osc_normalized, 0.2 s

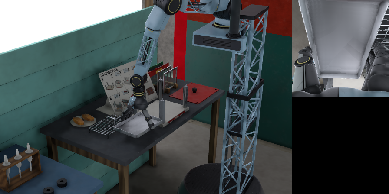R 363 533 78, 0 1 -100, 99 -13 0, 152, tips 0 -98 173, 30 98 174, 0 98 174, -30 97 174. Base. Camera -816 2552 1275, 45 -80 -40, -87 -49 0

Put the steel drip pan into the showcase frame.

[0.026, -0.005, 0.298, 0.000, 0.000, 0.000, -1.00, 0.000, 0.000, 0.000, 0.000, 0.000, 0.000, 0.000, 0.000, 0.000, 0.000, 0.000, 0.000, 0.000, 0.000, 0.000]
